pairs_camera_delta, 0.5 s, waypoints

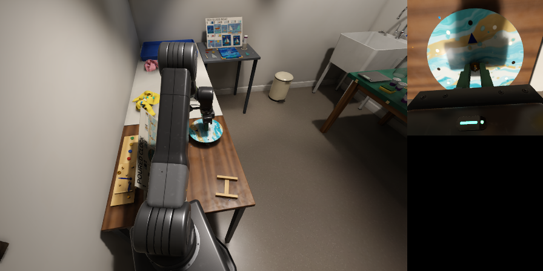R 14 -46 1009, 0 68 73, -16 -72 68, 18. Base. Camera 775, 0 -68 -73

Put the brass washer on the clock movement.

position x=+0 y=+4 z=+4 rotation rx=+0.1 ry=+0.0 rz=+0.0 grip=+15 | base forward=+0 left=+0 turn_left=+0.0
